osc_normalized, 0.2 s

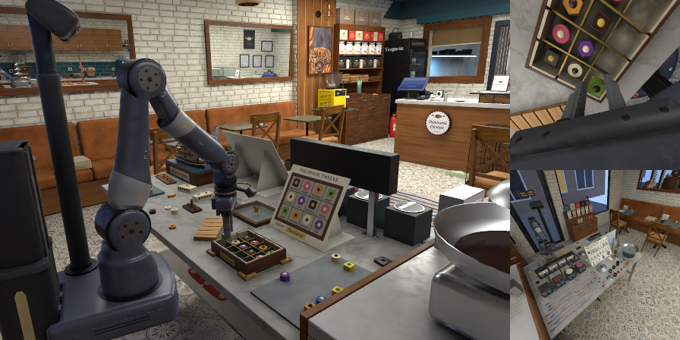R 370 78 82, 1 0 -100, -51 -86 0, 30. Base. Camera 19 -913 561, 40 88 -26, 91 -42 -3

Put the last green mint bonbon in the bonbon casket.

[-0.028, 0.034, -0.057, -0.002, -0.002, -0.037, 0.48, 0.000, 0.000, 0.000]
